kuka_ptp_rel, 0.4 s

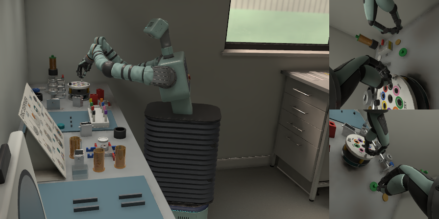R joints 68 35 7 83 97 -130 26, 645 -261 144, 0 0 -100, 77 64 0, 0, tips 14 34 105, 18 44 105, 3 44 104. L joints 106 9 -56 55 75 -94 62, 646 -128 130, 9 19 -98, -89 46 0, 8, tips 13 -30 104, 20 -51 106, 5 -50 105. Torso joints 140. Base. Camera -24 2100 713, 5 -95 -32, -99 -8 6

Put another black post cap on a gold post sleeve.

L: PTP_REL {A1 -0.49, A2 -0.08, A3 -0.23, A4 0.14, A5 -0.49, A6 0.41, A7 0.06}
L: GRIP(0.0)
L: SET_thumb({thumb_x 0.0, thumb_y 1.0, thumb_z 0.5})
L: SET_index({index_x 0.9, index_y -0.5, index_z 0.2})
